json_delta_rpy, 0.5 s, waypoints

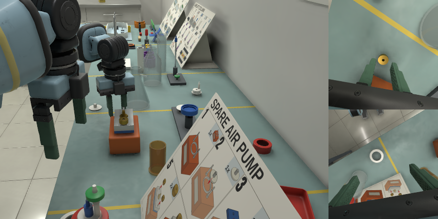R 456 63 208, 0 0 -100, 0 100 0, 110. L 422 465 45, 1 -1 -100, 84 55 0, 32. Base. Camera 695 -375 494, -13 88 -45, 99 15 2

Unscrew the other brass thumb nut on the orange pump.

{"right": {"position": {"x": 0.0, "y": -0.1, "z": 0.0}}, "left": {"position": {"x": 13.3, "y": -31.0, "z": 75.8}, "rotation": {"roll": 0.4, "pitch": 0.1, "yaw": -49.7}}}
